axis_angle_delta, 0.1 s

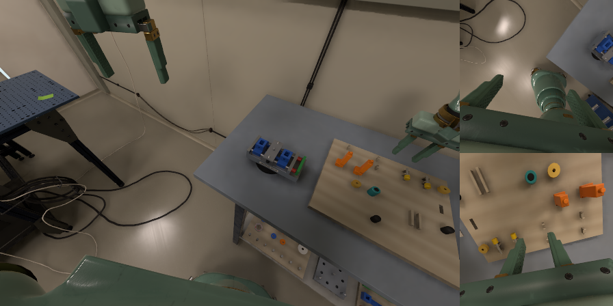R 562 -444 125, 0 1 -100, 44 90 0, 39. L 444 259 358, 0 0 -100, 0 -100 0, 110. Base. Camera 162 14 513, 61 12 -78, 19 -98 0

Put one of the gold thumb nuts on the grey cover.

right position: -0.8 -5.5 -0.2; rotation: -0.62 -0.42 -0.66 0.8
left position: 0.0 0.0 0.0
base: 0.0 0.0 0.0
